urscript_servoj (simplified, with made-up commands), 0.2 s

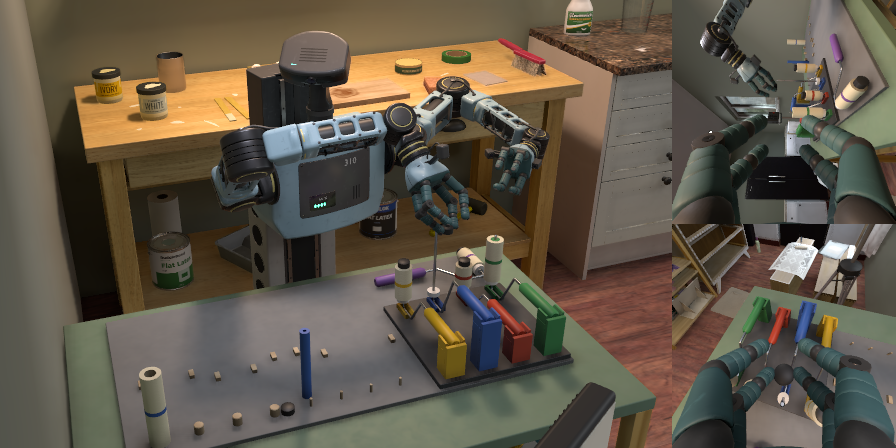R joints 129 20 -96 96 -99 79 -16, 540 1 230, 74 6 -67, 9 -100 1, 29, tips 18 -23 131, 19 22 131, -19 18 133, -19 -18 133. L joints 72 123 -79 124 10 59 81, 363 310 177, 49 -87 -1, -2 0 -100, 34, tips 18 26 131, 19 -25 130, -19 -25 131, -19 25 131. Torso joints 511. Base. Camera 1610 -910 950, -76 46 -46, 53 85 -1
right: servoj([2.2491, 0.3412, -1.6787, 1.6810, -1.7195, 1.3729, -0.2761])
right: rq_move(189)
right: set_thumb([0.018, -0.023, 0.131])
right: set_index([0.019, 0.022, 0.131])
right: set_middle([-0.019, 0.018, 0.133])
right: set_ring([-0.019, -0.018, 0.133])
left: servoj([1.2598, 2.1503, -1.3765, 2.1700, 0.1821, 1.0303, 1.4125])
left: rq_move(176)
left: set_thumb([0.018, 0.026, 0.131])
left: set_index([0.019, -0.025, 0.130])
left: set_middle([-0.019, -0.025, 0.131])
left: set_ring([-0.019, 0.025, 0.131])
set_torso([0.511])
set_base([0.000, 0.000, 0.0000])

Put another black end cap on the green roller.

right: servoj([2.2231, 0.1338, -1.6611, 1.5115, -1.7255, 1.3396, -0.2878])
right: set_middle([-0.019, 0.006, 0.130])
right: set_ring([-0.019, -0.006, 0.130])
left: servoj([1.2597, 2.1497, -1.3773, 2.1699, 0.1821, 1.0305, 1.4117])
left: rq_move(175)
set_base([0.000, 0.000, 0.0002])
